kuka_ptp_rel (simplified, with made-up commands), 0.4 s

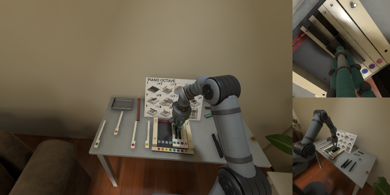R joints 42 -60 42 100 -11 44 7, 553 20 72, 2 1 -100, 0 -100 -1, 18. Torso joints 738. Base. Camera 24 176 799, 74 6 -67, 8 -100 0

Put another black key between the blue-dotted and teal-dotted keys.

PTP_REL {A1 -0.02, A2 0.03, A3 0.11, A4 -0.05, A5 0.02, A6 -0.08, A7 0.01}
GRIP(28.0)
